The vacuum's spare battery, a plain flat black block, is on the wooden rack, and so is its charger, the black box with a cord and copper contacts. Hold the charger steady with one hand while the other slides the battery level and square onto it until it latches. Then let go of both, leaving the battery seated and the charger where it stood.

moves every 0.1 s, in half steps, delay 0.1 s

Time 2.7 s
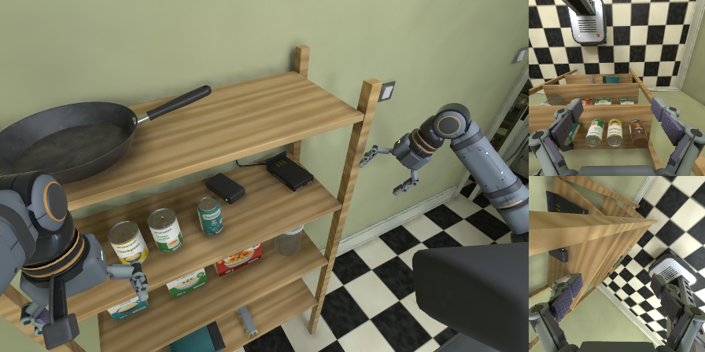C540 R578633399456589516577546456106e647629340 L439611299500600500411500454106e465540222

R459518511503522506500
R436528517505532510500
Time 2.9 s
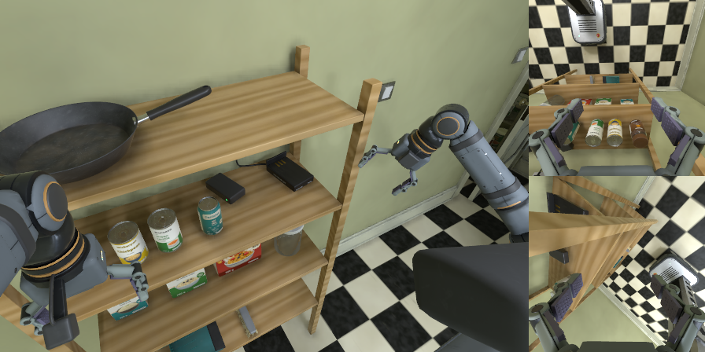C540 R576633399456588518576547454106e647629341 L440611299500600500411500454106e465540222

R426532522507540513500
R424534524505544514500
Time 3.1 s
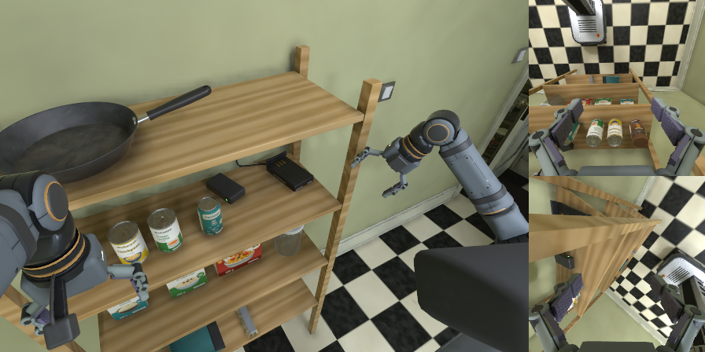C540 R573635401456587522571549450106e642635342 L440610299500600500411500454106e465540222

R426534524505546516500
R432534525503546516500
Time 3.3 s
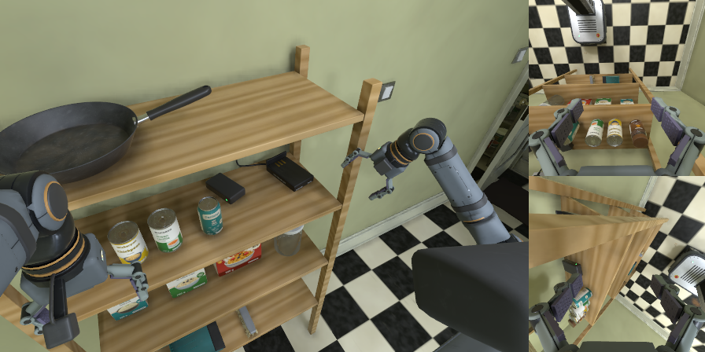C540 R564639404456584530560553440106e635642342 L439611299500600500411500454106e465540222

R438532525503546518500
R444530528501546518500
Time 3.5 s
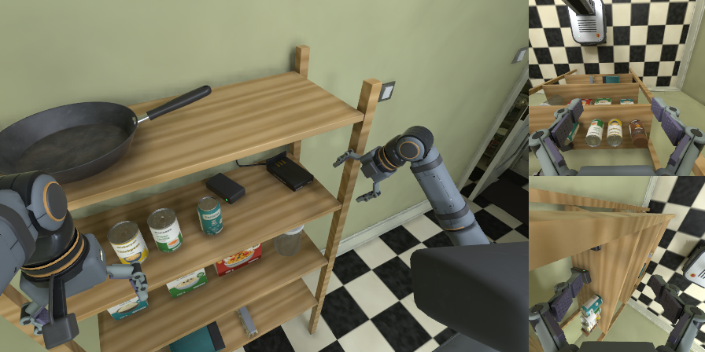C540 R558642406456582536549556433106e626648341 L439611299500600500411500454106e465540222

R448528528499546518500
R451526530497546518500
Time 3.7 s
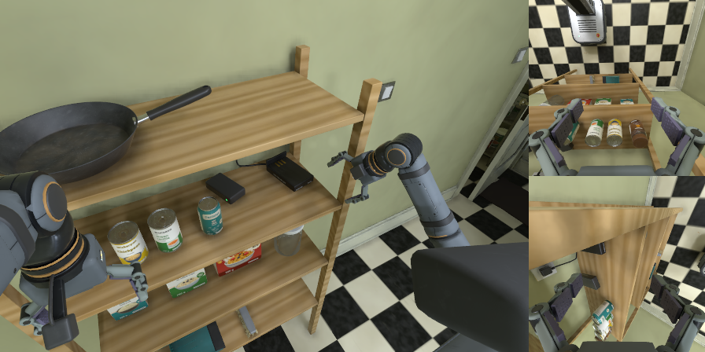C540 R555644408456580541540558429106e618654340 L439611299500600500411500454106e465540222

R452526528497546518500
R453526530495546518500
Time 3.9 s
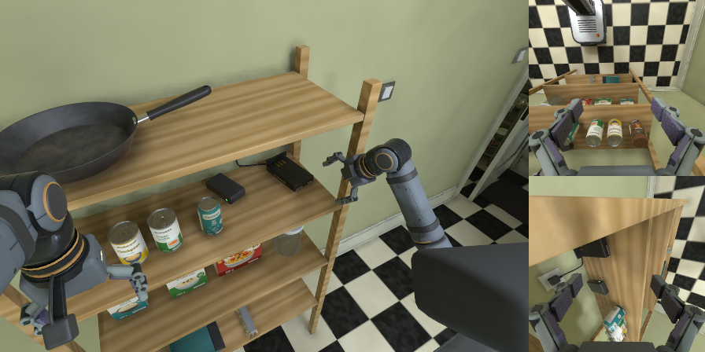C540 R549647411459578547523559423106e610658338 L439611299500600500411500454106e465540222

R453528530493546517500
R455528532491546517500
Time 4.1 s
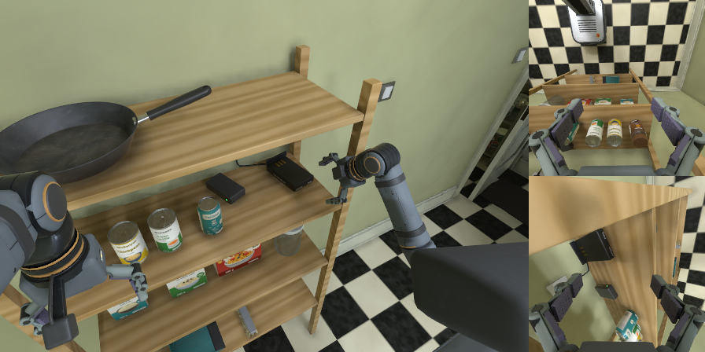C540 R545649414461577551510558419106e602660335 L439611299500600500411500454106e465540222

R455528534488544519500
R457528539486544519500
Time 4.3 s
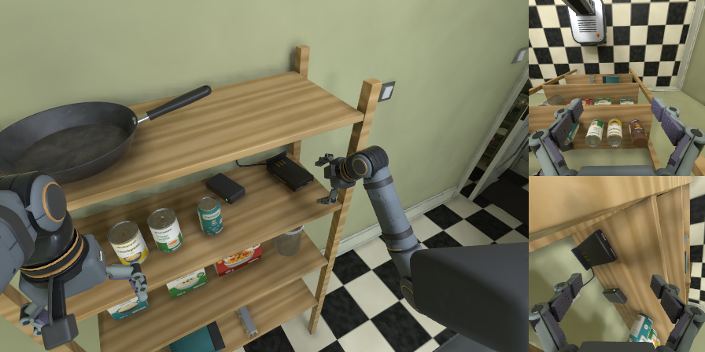C540 R541652417464577553496556417106e595661334 L439611299500600500411500454106e465540222

R456528543486542521500 L502498498
R458528547484542521500
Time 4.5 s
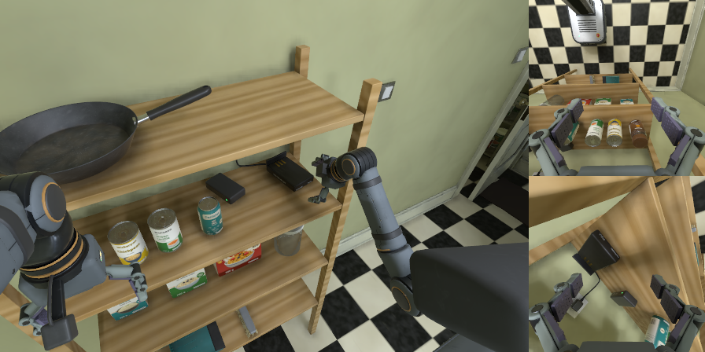C540 R537655420466577554482551416106e589661333 L439611299500600500411500454106e465540222

R462526553484540523500
R465524557482540523500
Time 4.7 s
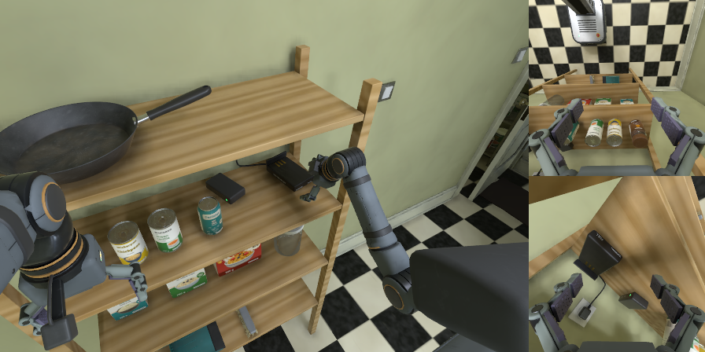C540 R533657424468577555469546417106e584659333 L439611299500600500411500454106e465540222

R469524562480538524500
R473520564480538524500
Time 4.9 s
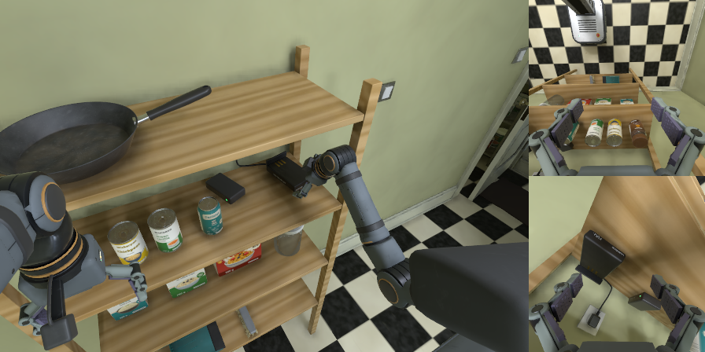C540 R530659429469578554457539419106e581657336 L439611299500600500411500454106e465540222

R477518566480538524500
R483516567480538522500
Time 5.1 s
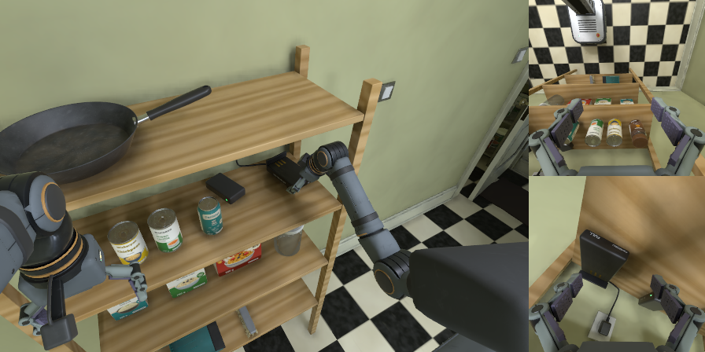C540 R527661435470580552446531422106e578653339 L439611299500600500411500454106e465541222

R487514567480538524500
R495514566480536524500
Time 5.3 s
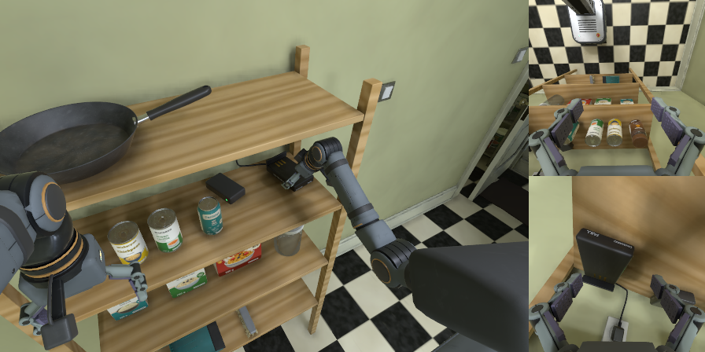C540 R525663441470581551436522427106e576648343 L439611299500600500411500454106e465541222

R499512560480534524500
R506512551482528523500
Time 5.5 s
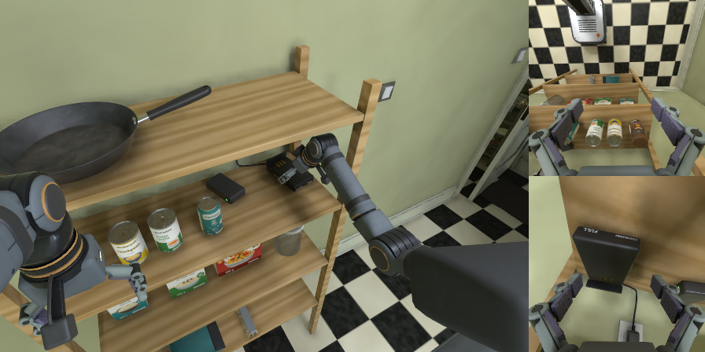C540 R524664446470582549427513433106e575642347 L439611299500600500411500454106e465541222

R509510539486524519500
R510506523493516513500
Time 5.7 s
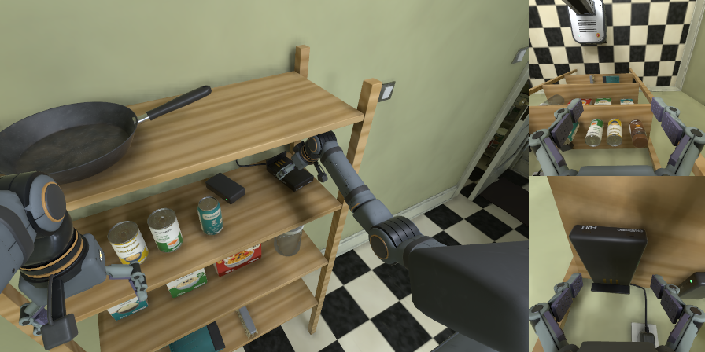C540 R524666451468582547421505439106e575636350 L439611299500600500411500454106e465541222

hold
hold
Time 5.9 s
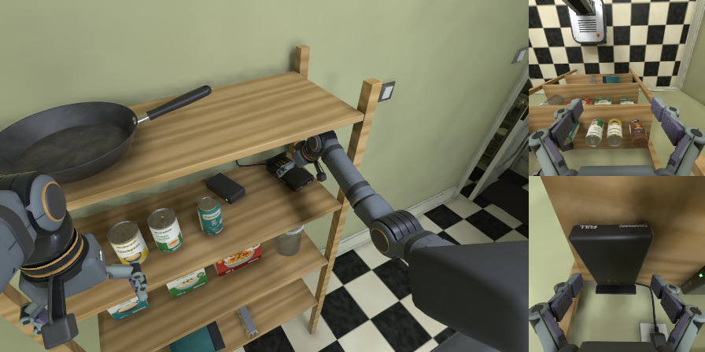C540 R525666453468582547419501442106e575633352 L439611299500600500411500454106e465541222

hold
R504498498
